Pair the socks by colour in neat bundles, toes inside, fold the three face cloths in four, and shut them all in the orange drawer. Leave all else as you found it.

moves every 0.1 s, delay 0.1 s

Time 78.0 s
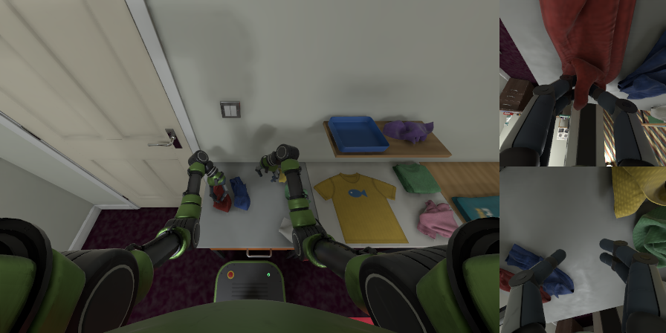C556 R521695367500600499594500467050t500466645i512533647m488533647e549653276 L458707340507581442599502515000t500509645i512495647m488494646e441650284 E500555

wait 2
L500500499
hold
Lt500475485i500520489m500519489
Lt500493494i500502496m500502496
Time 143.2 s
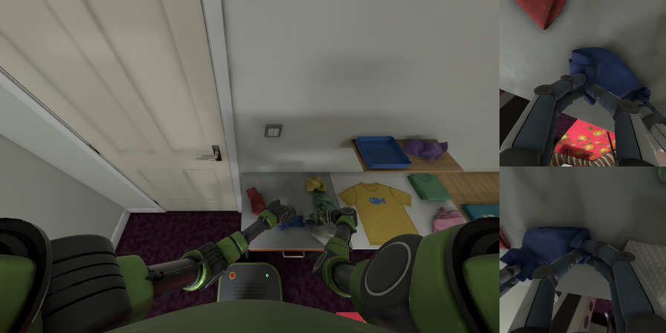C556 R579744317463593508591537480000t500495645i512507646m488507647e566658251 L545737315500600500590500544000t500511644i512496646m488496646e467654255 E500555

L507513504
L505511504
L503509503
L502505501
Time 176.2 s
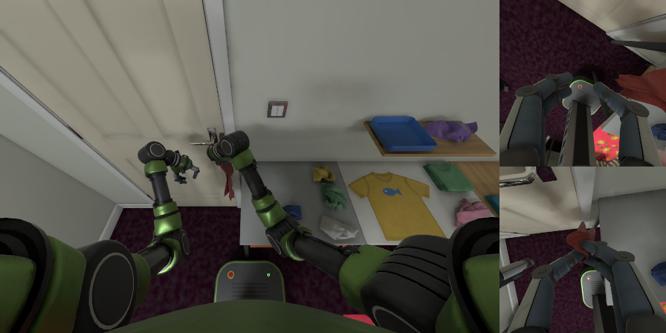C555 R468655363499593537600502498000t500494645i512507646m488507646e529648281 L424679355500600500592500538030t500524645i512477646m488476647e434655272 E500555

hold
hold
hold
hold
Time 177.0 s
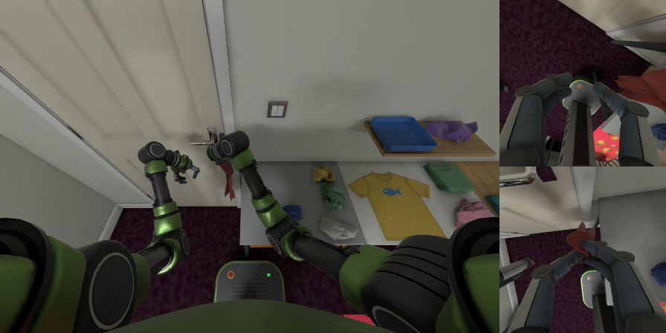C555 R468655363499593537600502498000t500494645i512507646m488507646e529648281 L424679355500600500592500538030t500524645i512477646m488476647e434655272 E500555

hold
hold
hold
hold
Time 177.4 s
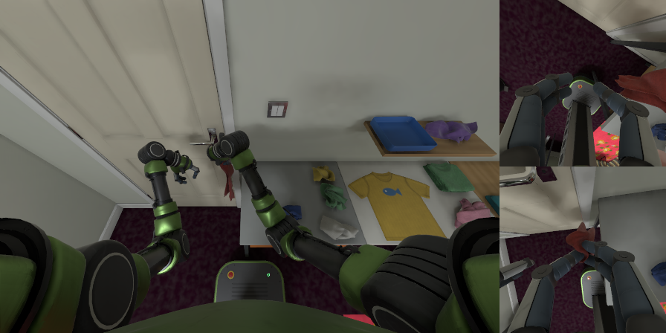C555 R468655363499593537600502498000t500494645i512507646m488507646e529648281 L424679355500600500592500538030t500524645i512477646m488476647e434655272 E500555

R502499499 Lt500501500i500499500m500499500
R507500499 L502500499t500502500i500498500
R513501499 L503501499500499500500
R521503499 L505501498m500499500
R528504499 L507501498500498500500
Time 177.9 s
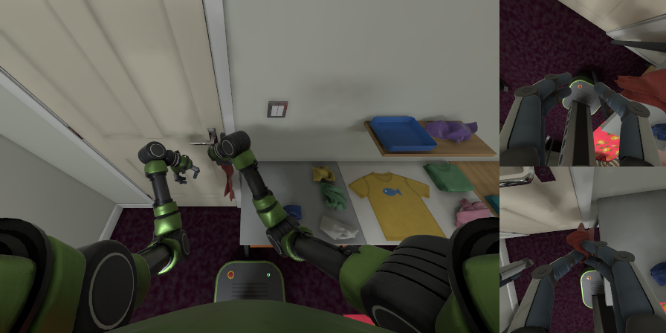C555 R471655363499593537600502498000t500494645i512507646m488507646e530649280 L425679355500600500592500539033t500526645i512475646m488476647e435655271 E500555

R534505499499500500500 L508501498501498501500
R537505498 L510502498501498501500
R539506498499500499500 L512503498500498500500
R539507498499500499500 L514503498500498500500
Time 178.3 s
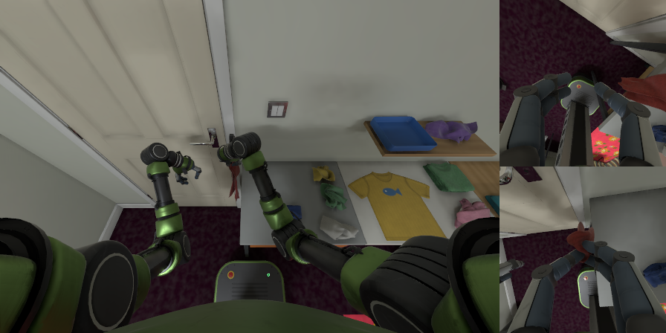C555 R481657363499593537600502498000t500494645i512507646m488507646e536651278 L427680354500600500591500541034t500526645i512475646m488475647e436656270 E500555

R540508499498500499500 L517503498500498500500
R540508499 L520502498
R540509499498500500500 L522503497500498500500
R539509498498500500500 L524503497
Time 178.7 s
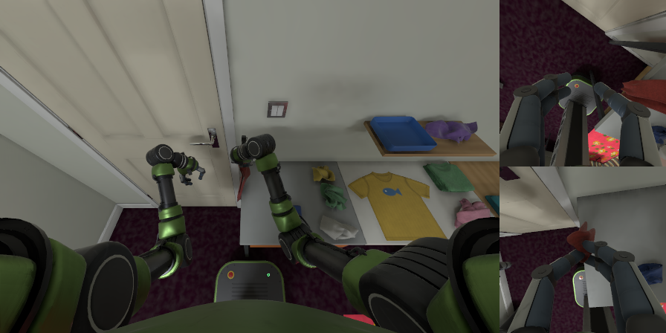C555 R494660363500594535600501498000t500495645i512507646m488507646e541653276 L432681354500600500590500543034t500526645i512475646m488475647e438656268 E500555

R539509498497500500500 L524503497
R539509498 L525503497500499500500
R539511499498500500500 L524503497500498500500
R538513499497501500500 L524503497
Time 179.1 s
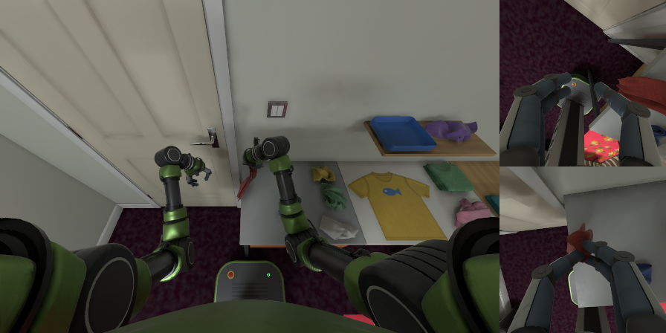C555 R506663363499595532600501498000t500495645i512507646m488507646e546655273 L440682353499600500590500544034t500526645i512475646m488475647e440657266 E500555

R536515500497501500500 L523503497
R535517500496502500500 L523504498501499500500
R534519501496502500500 L522505498
R534520501496503500500 L522505498500499499500
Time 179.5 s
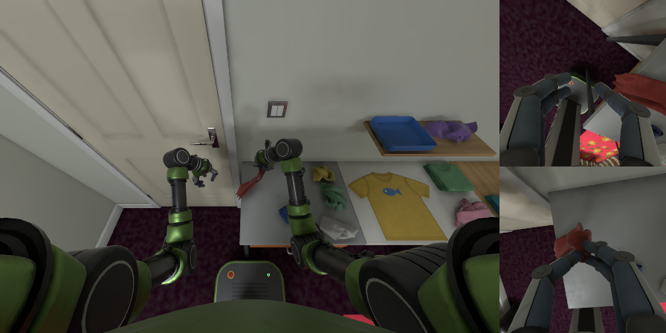C554 R516666366500596529600502496000t500495645i512507646m488507646e547653274 L446681356499600500590501545034t500526645i512475646m488475647e439655267 E500555

R534521501496503500500 L522505498500499499500
R534521501496503500500 L522505498
R533522501496503500500 L522505498500499500500
R533522501496503500500 L522505498500498500500
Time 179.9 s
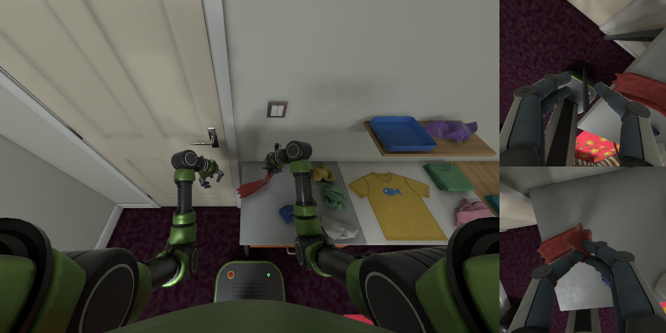C554 R527673367500597524600502492000t500495645i512507646m488507646e550654273 L453683356500600500589500545034t500526645i512475646m488475647e441655266 E500555

R533522501496502501500 L522505498
R533522501496502501500 L521505498
R533522501495502501500 L521505498501499500500
R533522501495503502500 L521506498
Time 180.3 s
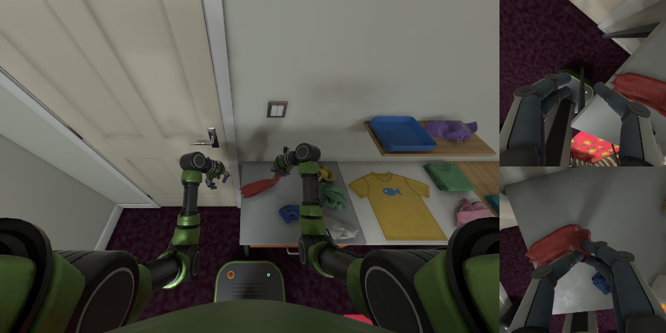C554 R538680367500598520599502490000t500495645i512507646m488507646e553654273 L460685355500600500588500547034t500526645i512475646m488475647e442656265 E500555

R532523501495503503500t500529481 L521507497500499500500
R532523501495503504500 L521508497500499500500
R532524501495503504500 L521508497
R531524501495503504500 L522508497500499500500
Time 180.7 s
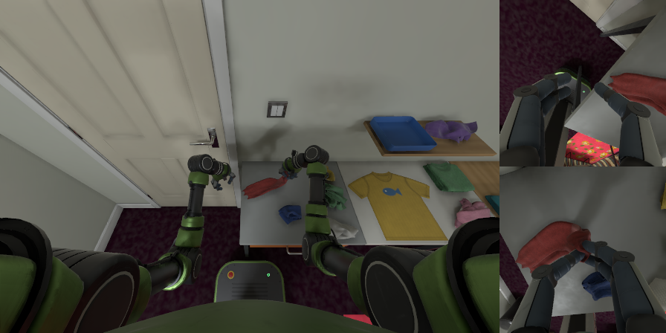C554 R547687367497599514599505487000t500495645i512507646m488507646e555653274 L466687355499600500588500548034t500526645i512475646m488475647e443656264 E500555

R531524501495502505500 L521508497500498500500
R531524501495502505500 L521508497
R531524501496502505500 L521508497
R531524501496503505500 L522509497501499499500
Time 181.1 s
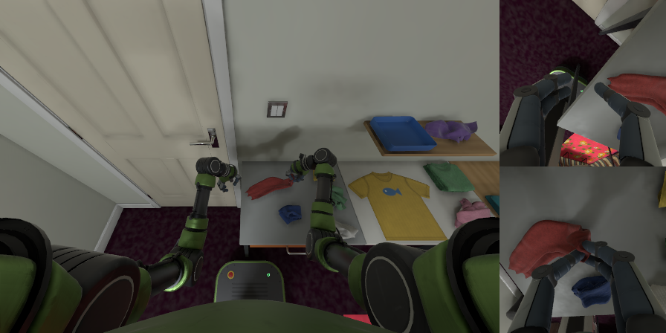C554 R558696368491599508598510483000t500495645i512507646m488507646e560652278 L474690354499600500587501549034t500526645i512475646m488475647e444656263 E500555

R530524500497503507500 L522510496
R530523500498503510500 L522510496500499499500
R528522500500503514500 L522510496500499500500
R526520500502503516500 L521509496
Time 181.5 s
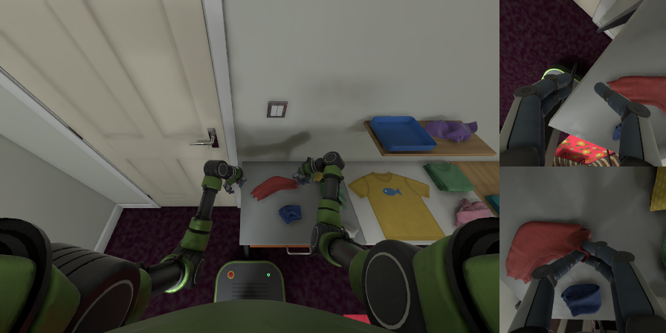C554 R568704368483598505596518480000t500495645i512507646m488507646e565649281 L481694353500600500586500550034t500526645i512475646m488475647e445656262 E500555

R521516499502503514500 L519508496
R517512499502502510500 L515507496
R510507499502501506500 L509504497
hold
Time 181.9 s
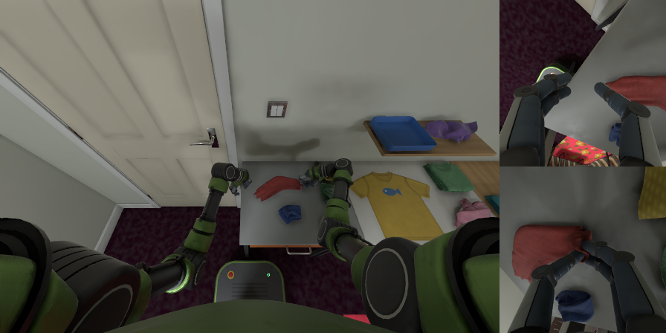C554 R574710368468595508592533478000t500495645i512507646m488507646e571647284 L487696352499600500586500551034t500526645i512475646m488475647e446656262 E500555

hold
hold
hold
hold
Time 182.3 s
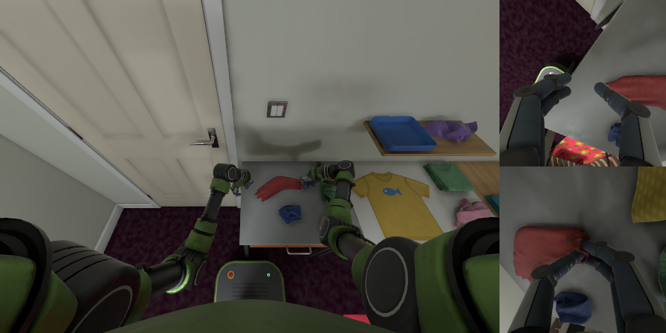C554 R575710369467594509591534478000t500495645i512507646m488507646e571647284 L487697352500600500586500551034t500526645i512475646m488475647e446656262 E500555

hold
R498500499
R497500499 L498500500
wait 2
L499499499
hold
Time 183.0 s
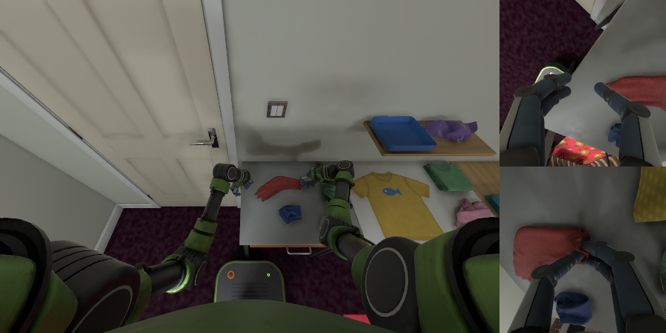C554 R575710369467594509591534478000t500495645i512507646m488507646e571647284 L487697352500600500586500551034t500526645i512475646m488475647e446656262 E500555

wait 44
L506501499
L513503499
L521505499
L527506499
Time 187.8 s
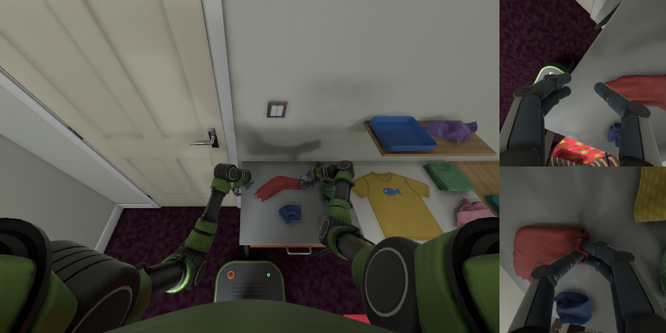C554 R575710369467594509591534478000t500495645i512507646m488507646e571647284 L490697352499600500586500551034t500526645i512475646m488475647e447656263 E500555

L533508499500499499500
L536510499
L537512499
L537513499500499500500
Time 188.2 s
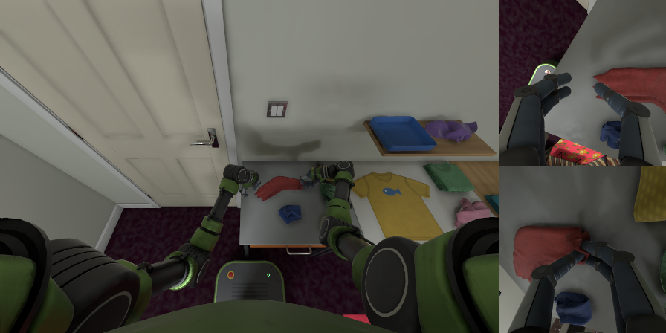C554 R575710369467594509591534478000t500495645i512507646m488507646e571647284 L500700352500600500586500551034t500526645i512475646m488475647e450655265 E500555

L534516500
L531516501500498499500
L524515501
L519513500
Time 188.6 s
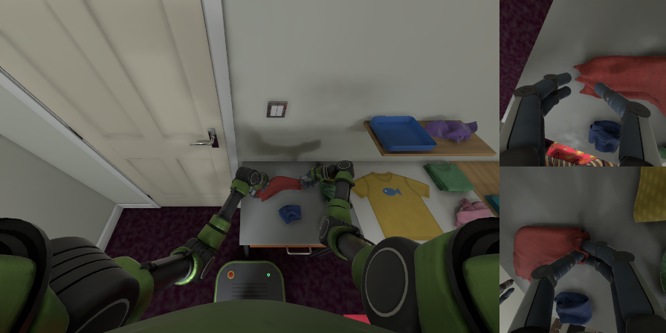C554 R575710369467594509591534478000t500495645i512507646m488507646e571647284 L511706353500600500585501553034t500526645i512475646m488475647e454654269 E500555

L511508500
hold
hold
hold
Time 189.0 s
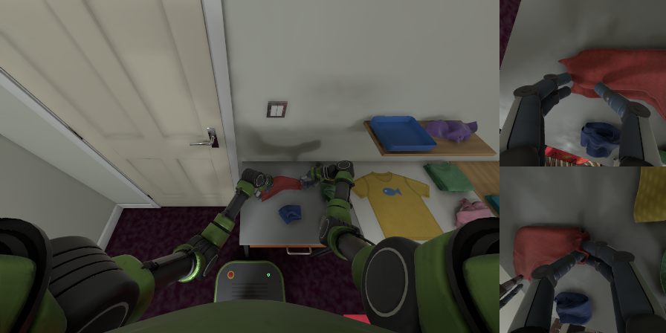C554 R574710369467594509591534478000t500495645i512507646m488507646e571647284 L515708353500600500585500553034t500526645i512475646m488475647e455653270 E500555

hold
L500501500
L500502501
R499499499499500500500 L500505503
L501507504
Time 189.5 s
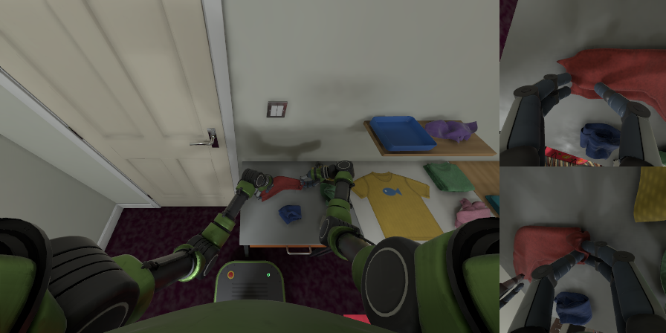C554 R575710369467594509591534478000t500495645i512507646m488507646e571647284 L515709353500600500585500553034t500526645i512475646m488475647e455653270 E500555

R499498500 L501508505501500501500
R498498500 L501508505
R494498500
R491499500 L500503502
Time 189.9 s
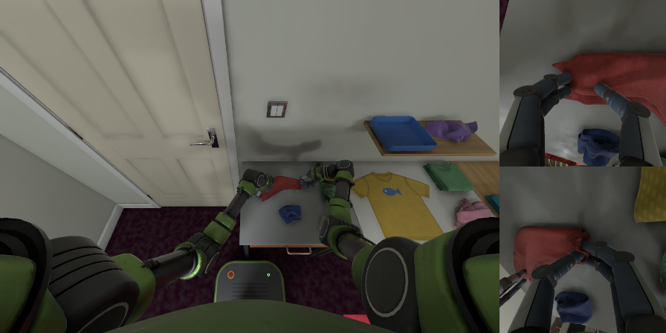C554 R574710369467594508591534478000t500495645i512507646m488507646e571647284 L516712355499600500585500553034t500526645i512475646m488475647e456653272 E500555

R491499499 L499502500
R492499499
hold
hold
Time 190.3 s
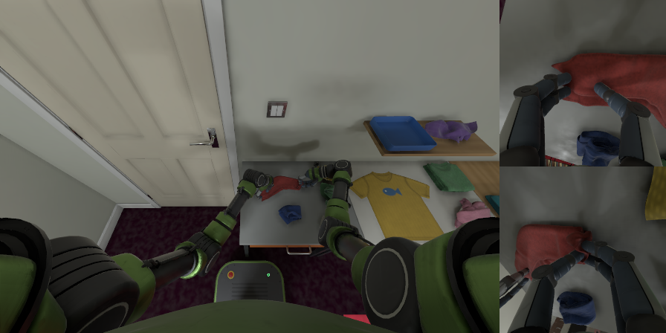C554 R572710369467594508591534478000t500495645i512507646m488507646e570647284 L516712355500600501585500553034t500526645i512475646m488475647e456653272 E500555

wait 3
L499500499
hold
Lt500496500i500505500m500506500
L499501499
L499502499t500496500
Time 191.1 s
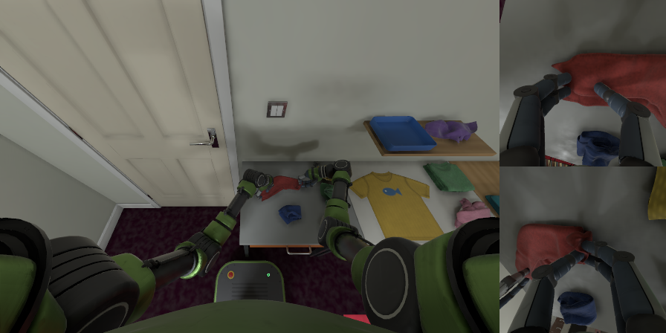C554 R572710369467594508591534478000t500495645i512507646m488507646e569647284 L516712356500600501585500553033t500525645i512476646m488476647e456653272 E500555

Lt500496500i500505500m500506500
Lt500496500i500505500m500506500
Lt500496500m500506500
L498503499t500496500i500505500m500506499
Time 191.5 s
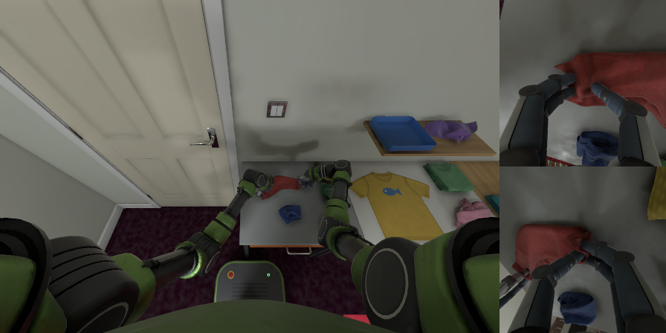C554 R572710369467594508591534478000t500495645i512507646m488507646e569647284 L516712356500600501585500553021t500521645i512482646m488483647e456653272 E500555

Lt500496500i500505500m500506499
Li500505500m500506500
Lt500496500i500505500
Li500505500m500504500
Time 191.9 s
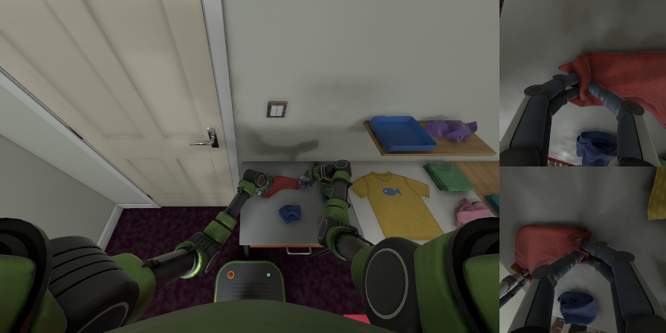C554 R572710369467594508591534478000t500495645i512507646m488507646e569647284 L516713356500600501585500553011t500517645i512487647m488490647e456653272 E500555

Lt500497501i500505500m500505500
Lt500497501i500505500m500506500
Lt500499501i500505500
Lt500501500i500505500m500506499
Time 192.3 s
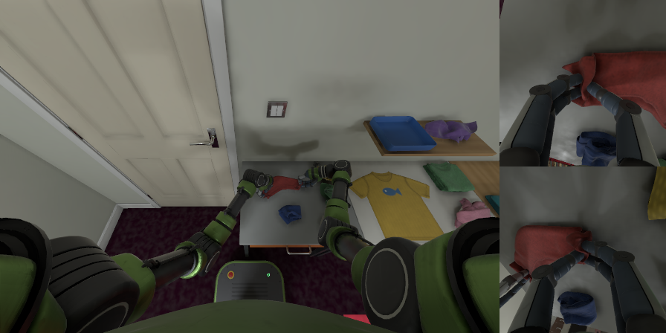C554 R572710369467594508591534478000t500495645i512507646m488507646e569647284 L516712356500600501585499553004t500514646i512492647m488494647e456652272 E500555

Li500506500m500506499
L499503498i500506500
Lt500492497i500506497m500507496
Lt500480491i500514492m500515491
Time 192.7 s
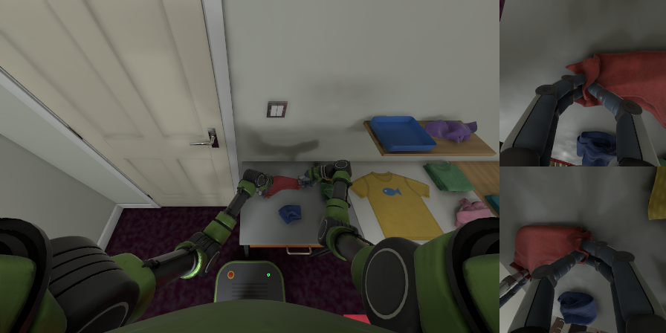C554 R572710369467594508591534478000t500495645i512507646m488507646e570647284 L516712356500600501585500553002t500516645i512497647m488497648e457653272 E500555

L499502498t500470483i500521486m500523485
Lt500469483i500521487m500524486
L498502498i500521487m500524486
Lt500471484
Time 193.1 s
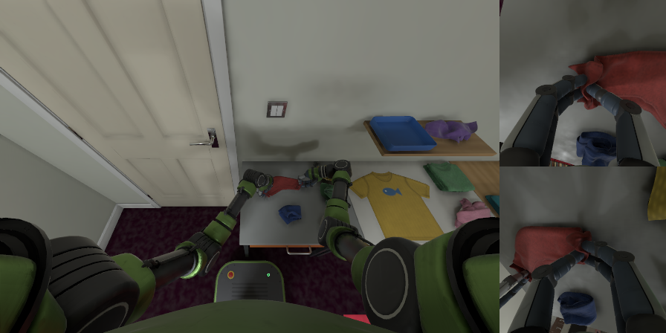C554 R571710369467594508591534478000t500495645i512507646m488507646e569647284 L516713356500600501585500553000t500513644i512498646m488497646e456653272 E500555

hold
L499503499
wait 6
L498502498
hold
hold
hold
L500499499
R500499499 L501496500
R501500499 L502491501499500500500
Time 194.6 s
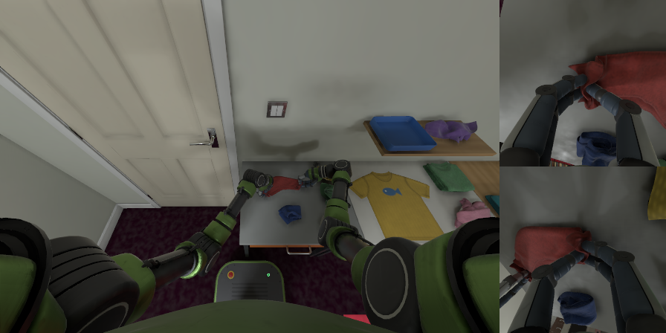C554 R572710369467594508591534478000t500495645i512507646m488507646e569647284 L516713356500600501585500553000t500513644i512498646m488497646e457652272 E500555

R502500499 L503486502
R503499499 L504482502
R503499499 L506480503500501499500
R502499498 L507480504
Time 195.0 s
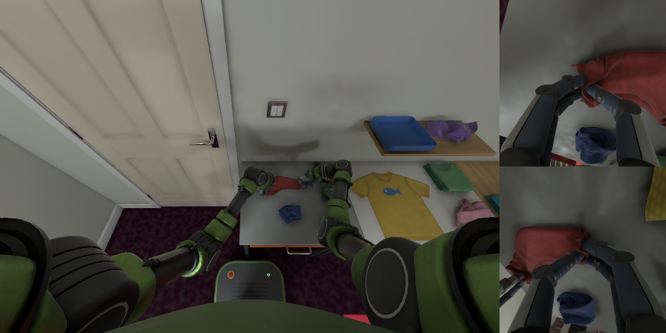C554 R573710369467594508591534478000t500495645i512507646m488507646e570647284 L517709356500600500585500553000t500512644i512498646m488497646e458652273 E500555

R502499498 L509482505
R502499498 L511484507500502500500
R502499499 L513486508
R502500499 L514488509500502500500
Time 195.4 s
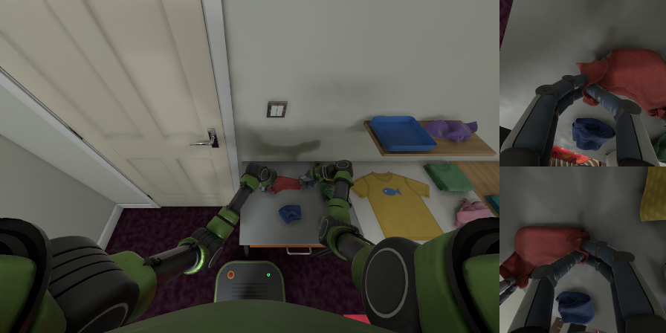C554 R573710369467594508591534478000t500495645i512507646m488507646e570647284 L521703358500600500586500552000t500512644i512498646m488497646e460650277 E500555

L515490509
R501499499 L514490509500502500500
R501499499 L513491508
L511492507
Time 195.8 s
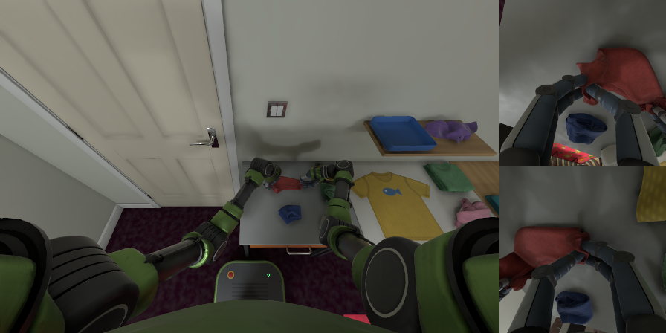C554 R574710369467594508591534478000t500495645i512507646m488507646e571647284 L525700361500600500586500550000t500512644i512498646m488497646e463648280 E500555

L509494505
R500499499
hold
hold
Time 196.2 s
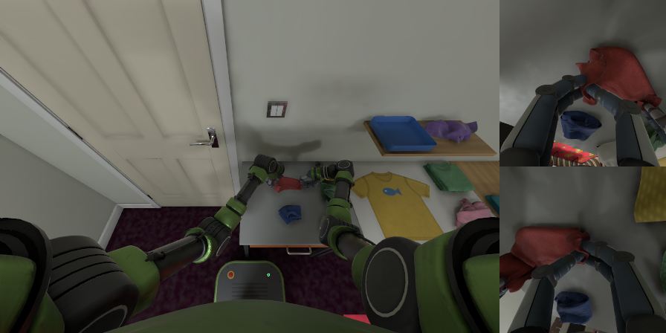C554 R574710369467594508591534478000t500495645i512507646m488507646e571647284 L528698363500600500587500549000t500512644i512498646m488497646e465646283 E500555

hold
L502500501500501499500
L504500502
L508501504
L510502505501502500500
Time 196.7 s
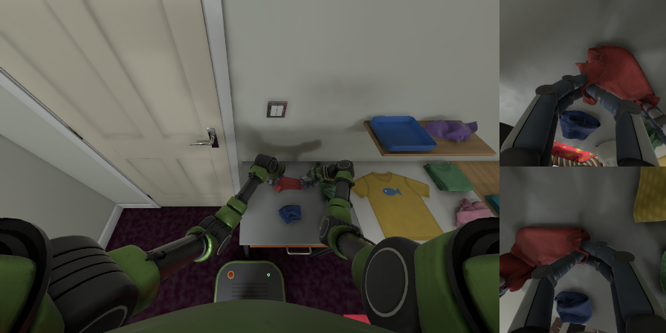C554 R575710369467594508591534478000t500495645i512507646m488507646e571647284 L530698364500600499587500549000t500512644i512498646m488497646e466646283 E500555

L512503506
L513504507501502500500
L514504507500502499500
L514504507500502499500
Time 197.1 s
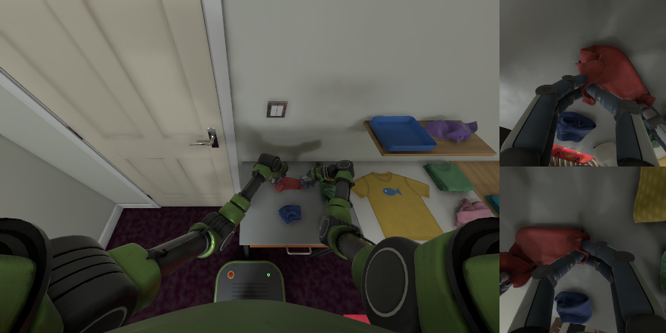C554 R574710369467594508591534478000t500495645i512507646m488507646e571647284 L534700367500600500588500547000t500512644i512498646m488497646e469643287 E500555

L513506507500502499500
L512508507500502500500
L511510506
L510511505501501500500
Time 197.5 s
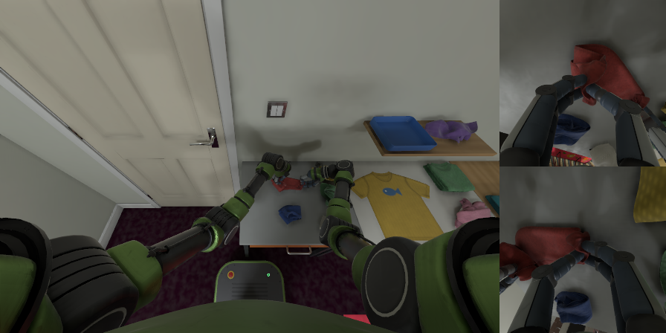C554 R574710369467594508591534478000t500495645i512507646m488507646e571647284 L539703369500600499589500545000t500512644i512498646m488497646e473640291 E500555

L508512504501501500500
L507511503
L506509503500501499500
L505507502
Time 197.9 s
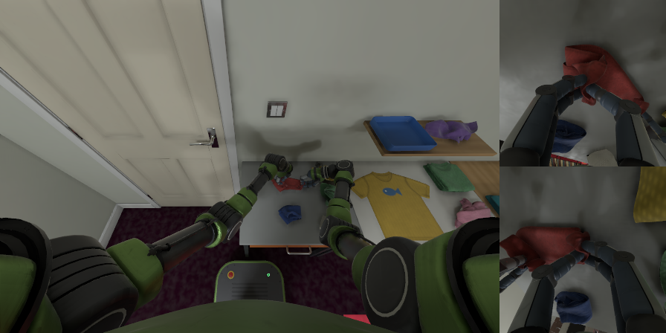C554 R574710369467594508591534478000t500495645i512507646m488507646e571647284 L542706371500600500590500544000t500512644i512498646m488497646e475637293 E500555

L502505501
hold
hold
hold
hold
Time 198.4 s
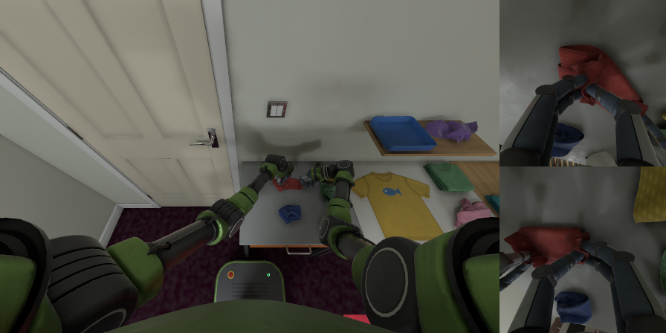C554 R574710369467594508591534478000t500495645i512507646m488507646e571647284 L542708371501600500590499544000t500512644i512498646m488497646e476636294 E500555

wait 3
Lt500472484
Lt500479490i500513492m500515491
Lt500496497i500495498m500497497
Lt500509501i500481500m500482500
Lt500513502i500479501m500480500
Lt500515503i500480501m500480501
Lt500508502i500491501m500490501
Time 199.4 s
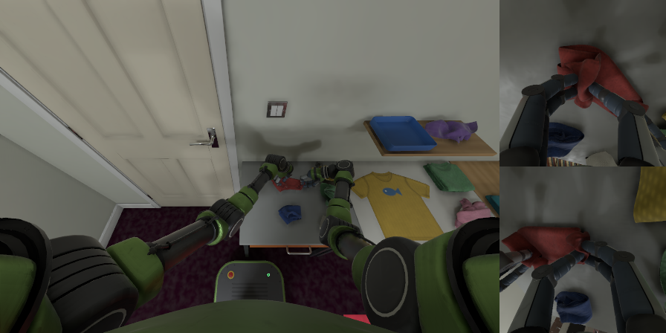C554 R574710369467594508591534478000t500495645i512507646m488507646e571647284 L542708371501600500590499544021t500520645i512481646m488482646e476636294 E500555

Lt500502500i500498500m500497500
Li500500501
Lt500494498i500503499m500504499
Lt500491497i500506498m500506498
Lt500489497i500508498m500508498
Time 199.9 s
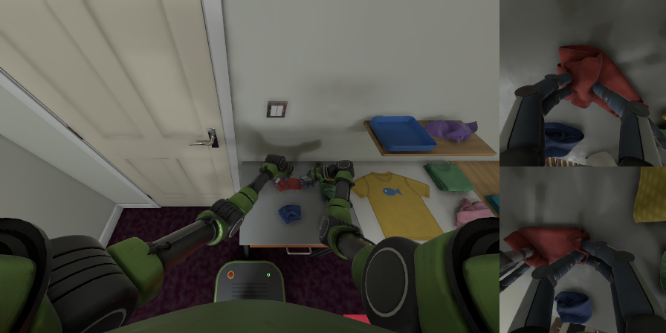C554 R574710369467594508591534478000t500495645i512507646m488507646e571647284 L542708371501600500590499544026t500521644i512478646m488478646e476636294 E500555

Lt500493498i500505499m500505499
Lt500498500i500502500m500502500
Lt500501501i500500501m500500501
Lt500503502i500499501m500499501
Li500499501
hold
Lt500501501
L499495499t500501501m500499501
